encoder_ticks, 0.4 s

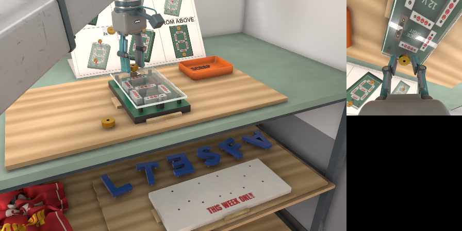R joints -51 99 206 206 0 -99 116, 586 674 71, 0 0 -100, -90 -44 0, 37. Torso joints 523. Base. Camera 359 -74 347, 36 80 -48, 91 -42 -1
1462,3174,206,206,2048,921,3363,37,523,0,0,2048

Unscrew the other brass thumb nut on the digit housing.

1463,3174,206,206,2049,921,3803,19,523,0,0,2048
